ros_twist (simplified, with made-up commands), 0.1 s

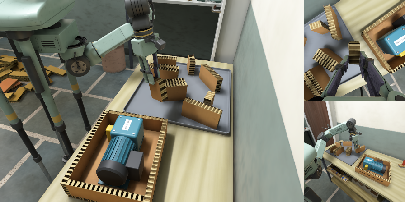R 606 -239 1092, 20 -12 -97, -70 -71 -5, 28. Base. Camera 630 -869 1490, -4 77 -63, 100 4 0

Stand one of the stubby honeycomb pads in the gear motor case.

twist: {linear: {x: -0.083, y: -0.063, z: 0.067}, angular: {x: -0.03, y: -0.13, z: -0.66}}
gripper: {position: 0.022}
cmd_vel: {linear: {x: 0.000, y: 0.000}, angular: {z: 0.00}}
